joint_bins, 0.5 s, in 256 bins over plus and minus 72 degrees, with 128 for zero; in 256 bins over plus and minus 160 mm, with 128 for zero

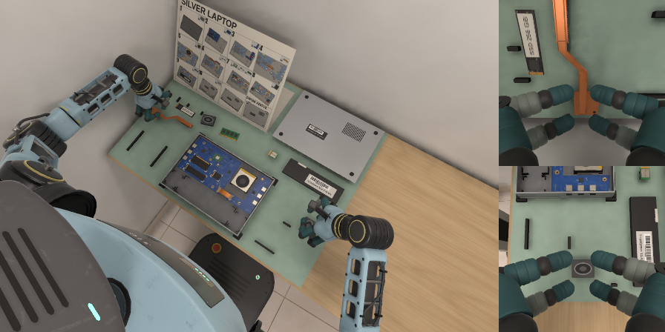R joints -4 32 -12 117 59 -90 27, 366 -157 116, 0 50 -86, 100 0 0, 16, tips 19 -16 109, 19 16 109, -19 16 109, -19 -16 109. L joints 8 53 -16 82 54 -81 2, 422 462 47, 0 0 -100, -100 0 0, 14, tips 19 15 109, 19 -15 109, -19 -15 109, -19 15 109. Torso joints 811. Base. Camera 191 -127 916, 25 22 -94, 55 -83 -5

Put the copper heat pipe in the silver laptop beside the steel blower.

128 128 128 128 128 128 128 36 128 128 128 128 128 128 128 128 128 128 128 128 129 123 125 120 125 134 125 32 128 128 128 128 128 128 128 128 128 128 128 128 128 128 128 128
